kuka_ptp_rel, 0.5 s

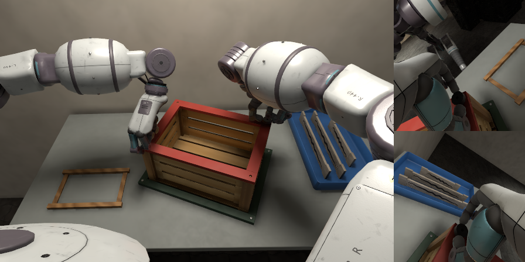R joints 154 22 -121 85 92 -101 135, 835 -159 187, -1 0 -100, 14 -99 0, 16, tips 25 32 133, 26 80 135, 9 56 79. L joints -32 139 72 101 138 -103 -119, 615 171 187, 0 0 -100, 100 5 0, 16, tips 25 -32 133, 26 -80 135, 9 -56 78. Torso joints 285. Base. Camera 191 -175 764, 65 28 -71, 36 -93 -3

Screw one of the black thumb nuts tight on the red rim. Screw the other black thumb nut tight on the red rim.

R: PTP_REL {A1 1.41, A2 15.09, A3 2.48, A4 14.43, A5 -15.86, A6 30.16, A7 -49.07}
R: GRIP(19.5)
R: SET_thumb({thumb_x -0.3, thumb_y 1.4, thumb_z -0.3})
R: SET_index({index_x -0.7, index_y 2.9, index_z 1.2})
R: SET_middle({middle_x 0.0, middle_y -1.3, middle_z 11.1})
L: PTP_REL {A1 7.12, A2 -12.63, A3 -7.11, A4 8.00, A5 1.32, A6 32.10, A7 45.25}
L: GRIP(20.4)
L: SET_thumb({thumb_x -0.5, thumb_y -0.5, thumb_z -0.1})
L: SET_index({index_x -0.1, index_y -2.5, index_z 0.9})
L: SET_middle({middle_x 0.0, middle_y 0.9, middle_z 11.7})
